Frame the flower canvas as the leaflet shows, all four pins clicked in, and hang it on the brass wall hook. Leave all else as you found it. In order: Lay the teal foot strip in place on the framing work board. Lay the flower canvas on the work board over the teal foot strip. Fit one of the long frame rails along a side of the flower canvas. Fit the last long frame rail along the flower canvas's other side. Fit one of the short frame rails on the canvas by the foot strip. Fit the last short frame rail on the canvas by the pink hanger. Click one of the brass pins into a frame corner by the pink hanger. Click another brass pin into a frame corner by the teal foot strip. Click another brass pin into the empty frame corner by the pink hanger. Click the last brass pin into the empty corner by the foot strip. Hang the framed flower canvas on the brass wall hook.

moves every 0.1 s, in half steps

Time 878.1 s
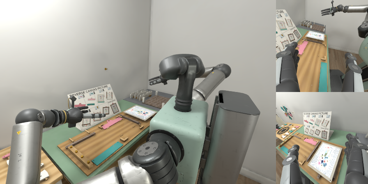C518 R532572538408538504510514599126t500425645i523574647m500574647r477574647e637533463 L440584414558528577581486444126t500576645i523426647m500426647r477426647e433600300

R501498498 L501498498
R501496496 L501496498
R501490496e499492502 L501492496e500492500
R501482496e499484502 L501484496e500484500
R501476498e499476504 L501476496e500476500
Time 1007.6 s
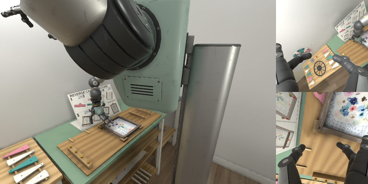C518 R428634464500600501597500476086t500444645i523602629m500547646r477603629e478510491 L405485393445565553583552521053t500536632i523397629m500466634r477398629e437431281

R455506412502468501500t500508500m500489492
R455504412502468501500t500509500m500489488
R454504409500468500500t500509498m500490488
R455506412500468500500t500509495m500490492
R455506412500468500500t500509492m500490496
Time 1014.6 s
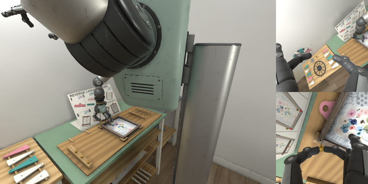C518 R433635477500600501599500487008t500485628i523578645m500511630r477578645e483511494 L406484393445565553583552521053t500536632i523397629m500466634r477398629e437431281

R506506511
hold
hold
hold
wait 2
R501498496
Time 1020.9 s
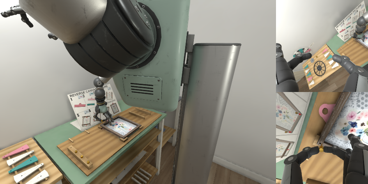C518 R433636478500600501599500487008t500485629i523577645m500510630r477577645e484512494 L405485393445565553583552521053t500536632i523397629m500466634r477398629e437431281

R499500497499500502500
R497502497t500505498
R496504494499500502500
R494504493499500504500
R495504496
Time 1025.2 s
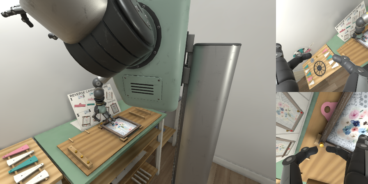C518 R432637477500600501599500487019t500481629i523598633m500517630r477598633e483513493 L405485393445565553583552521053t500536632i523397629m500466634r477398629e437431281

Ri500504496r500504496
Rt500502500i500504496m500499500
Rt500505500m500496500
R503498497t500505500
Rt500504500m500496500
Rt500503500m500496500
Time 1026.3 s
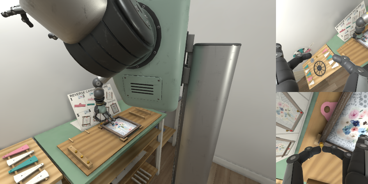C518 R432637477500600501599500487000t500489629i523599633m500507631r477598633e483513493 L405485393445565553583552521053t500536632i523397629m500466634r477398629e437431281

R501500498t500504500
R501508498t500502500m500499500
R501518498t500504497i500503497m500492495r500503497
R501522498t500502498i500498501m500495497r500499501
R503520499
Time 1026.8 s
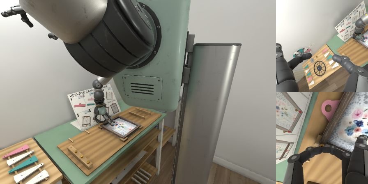C518 R431640477500600501599500487000t500492628i523596635m500505629r477596635e482515492 L405484393445565553583552521053t500536632i523397629m500466634r477398629e437431281

R504524500t500507496m500488493
R504526500t500512492i500501499m500480486r500499501
R504522500t500515490i500499500m500476482r500496503
R504516500i500499501m500476483r500495504
Ri500499501m500476484r500495504
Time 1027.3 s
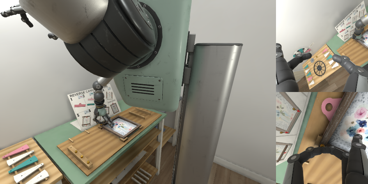C518 R431642477500600501599500487000t500493626i523589640m500504627r477593637e481516491 L406485392445565553583552521053t500536632i523397629m500466634r477398629e436431281

Rt500514492r500496503
R504512500r500497502
R504500500i500499500
R504486500m500477484
R504470500t500509494i500503498m500485489r500503498
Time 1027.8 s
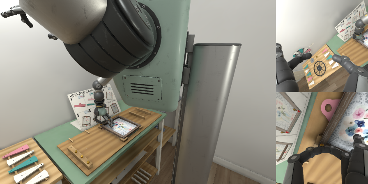C518 R431640477501600501599500487000t500492627i523588640m500503629r477589640e481516492 L405485393446565553583552521053t500536632i523397629m500466634r477398629e436431281

R503456499t500497499i500510493m500501497r500508494
R505456498t500489501i500511492m500513501r500511492
R503464497t500489502i500507495m500514502r500507494
R503480499t500491502i500505496
Ri500504496r500505495
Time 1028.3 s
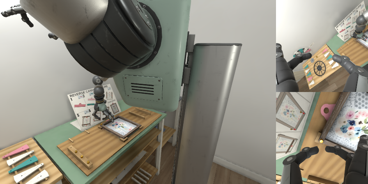C518 R432632477500600501599500487017t500482629i523600632m500516630r477599632e484510495 L406484393445565553583552521053t500536632i523397629m500466634r477398629e437431281

hold
hold
R497500480500496500500
R493500458500492500500t500499500m500501500
R486500437500488500500e464502477
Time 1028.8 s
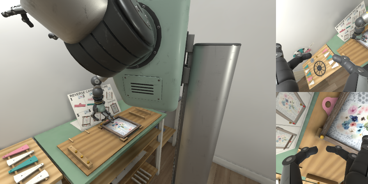C518 R430632472500600501600500491020t500480629i523602629m500518631r477602629e482511493 L406484393445565553583552521053t500536632i523397629m500466634r477398629e437431281

R482502420500484500500
R478504408500480500500
R477506399500478500500
R477506399500480500500
R477504399500480500500
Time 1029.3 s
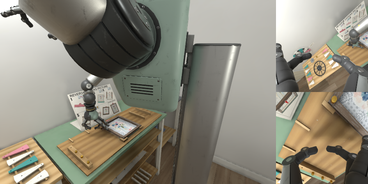C518 R424634446500600501600500510020t500480629i523602629m500518631r477602629e469514483 L405485393445565553583552521053t500536632i523397629m500466634r477398629e437431281

R478504397500478500500
R477506399500478500500
R476506398500480500500e446512425
R477504401500480500500
R478504408500480500500
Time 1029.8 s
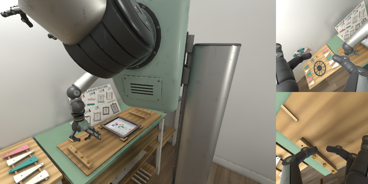C518 R417636418501600501596499530021t500480629i523602629m500518631r477602629e455518464 L405485393445565553583552521053t500536632i523397629m500466634r477398629e437431281

R482504415500482500500
R487502435500486500500
R490502453499490502500
R496500477
hold
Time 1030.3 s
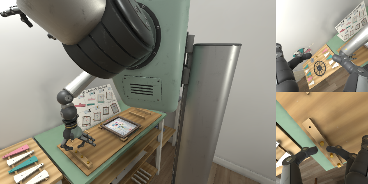C518 R413637405500600501592499539021t500480629i523602629m500518631r477602629e449520451 L405485392445565553583552521053t500536632i523397629m500466634r477398629e437431281

hold
R502498501500500500500
R502498501
R502506501t500501500m500498499r500500501
R504520501t500503499i500498502m500495498r500499502
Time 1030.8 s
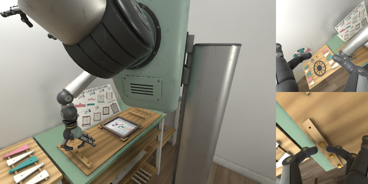C518 R413638405500600501592499539019t500480629i523602629m500518630r477603629e449521451 L405485392445565553583552521053t500536632i523397629m500466634r477398629e437431281

R504526500t500501500i500501500m500499500r500500501
R504524501
R502518501
R502514501
R502510501499500502500
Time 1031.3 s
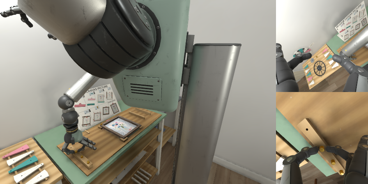C518 R413644405500600501592499539018t500482628i523601630m500517630r477602629e450525449 L405485392445565553583552521053t500536632i523397629m500466634r477398629e437431281

hold
hold
Ri500501499m500498500
Rt500502499i500499501m500495498r500497503
Rt500504498i500495504m500492497r500494505
Ri500493506r500494505
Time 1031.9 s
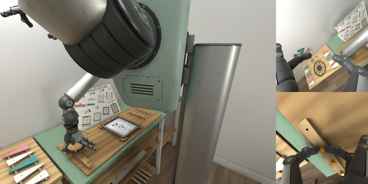C518 R413644405500600501592500539013t500483627i523600632m500513628r477600631e450525449 L405485392445565553583552521053t500536632i523397629m500466634r477398629e437431281

Rt500504499i500493506r500494505
Ri500494505m500496499r500494505
Rt500503500i500494504m500496499r500494505
Rt500503500m500495499r500494504
R504494501t500504499
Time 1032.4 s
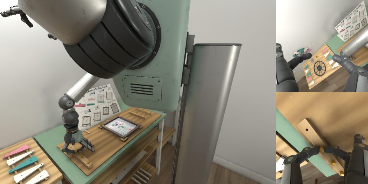C518 R413644405500600501592500539009t500485627i523589640m500512628r477591639e450525449 L405485392445565553583552521053t500536632i523397629m500466634r477398629e437431281

R504482501i500496502m500494498r500497502
R503470499t500504499i500495503r500496502
R503464499t500504499i500495503m500493497r500496503
R511462504500502500500i500495503
R526458515500506500500t500504499r500497501
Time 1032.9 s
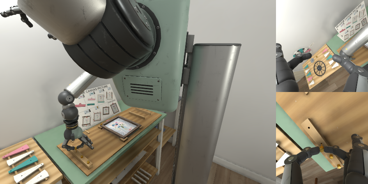C518 R414637406500600501592500538008t500486628i523584643m500511629r477586642e450521453 L405485392445565553583552521053t500536632i523397629m500466634r477398629e437431281

R549466528500514500500i500498501r500502499
R572484541500520500500
R588496550500522500500m500492496r500499500e541496570
R593500554500522500500i500499500r500501499
R592500551500522500500
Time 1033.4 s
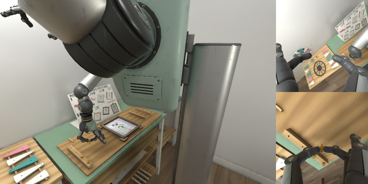C518 R433632417499600501598501522008t500486628i523581644m500511630r477584643e459518470 L405484393445565553583552521053t500536632i523397629m500466634r477398629e437431281

R592500551499524497500
R590498550499524497500i500498501
R588498550500522500500
R590500550500522500500
R590500550500522500500e571492554
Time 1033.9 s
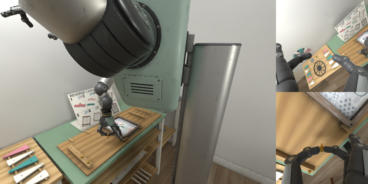C518 R457633430500600501600500500008t500486628i523579645m500511630r477584643e477518488 L405485393445565553583552521053t500536632i523397629m500466634r477398629e436431281

R586504549500522500500
R578510543500516500500
R564516534500508500500
R548520525500504500500e558512521
R528516515e544514513
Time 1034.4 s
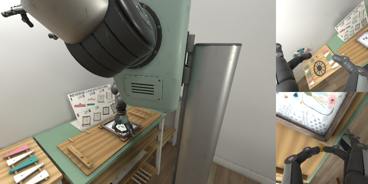C518 R476636441500600501599500487008t500486628i523579645m500511630r477584643e496518498 L406484393445565553583552521053t500536632i523397629m500466634r477398629e436431281

R513506505e520510504
hold
hold
hold
R503500497
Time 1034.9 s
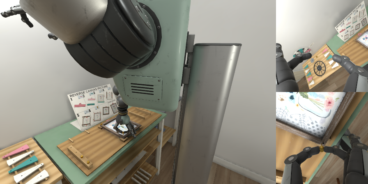C518 R478637442500600501599500487008t500486628i523579645m500511630r477584643e499519499 L405485393445565553583552521053t500536632i523397629m500466634r477398629e436431281

R509502495
R509504495
R506504496
R501506496
R501506498
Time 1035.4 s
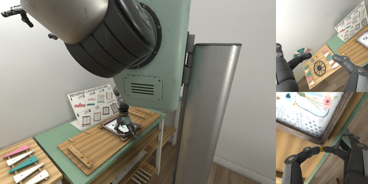C518 R479638441500600501599500487008t500486628i523579645m500511630r477584643e499521498 L405485393445565553583552521053t500536632i523397629m500466634r477398629e436431281

R501508498
R501508498
R501508498
R501508498
R501508498
